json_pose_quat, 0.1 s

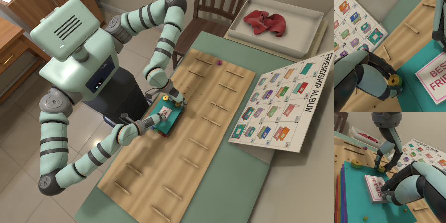R 510 -25 866, 0 48 -88, 62 69 38, 0, tips 12 35 103, 19 42 105, 3 41 105. L 546 75 863, -1 1 -100, -100 -8 1, 20, tips 12 -22 104, 17 -54 106, 3 -55 105. Base. Camera 739 -164 1551, -29 24 -93, 84 53 -13
{"right": {"position": [0.510, -0.025, 0.866], "rotation": [0.081, -0.318, -0.915, -0.235], "gripper": 0.000, "thumb": [0.012, 0.035, 0.103], "index": [0.019, 0.042, 0.105], "middle": [0.003, 0.041, 0.105]}, "left": {"position": [0.546, 0.075, 0.863], "rotation": [0.000, 0.736, -0.677, -0.005], "gripper": 0.020, "thumb": [0.012, -0.022, 0.104], "index": [0.017, -0.054, 0.106], "middle": [0.003, -0.055, 0.105]}, "base": [0.000, 0.000, 0.000]}

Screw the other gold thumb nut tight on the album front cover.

{"right": {"position": [0.511, -0.024, 0.864], "rotation": [0.082, -0.319, -0.915, -0.233], "thumb": [0.012, 0.038, 0.102], "index": [0.018, 0.039, 0.104], "middle": [0.003, 0.040, 0.105]}, "left": {"position": [0.546, 0.076, 0.863], "rotation": [0.001, 0.573, -0.819, 0.000], "gripper": 0.005, "thumb": [0.014, -0.035, 0.101], "index": [0.018, -0.043, 0.102], "middle": [0.003, -0.052, 0.104]}}
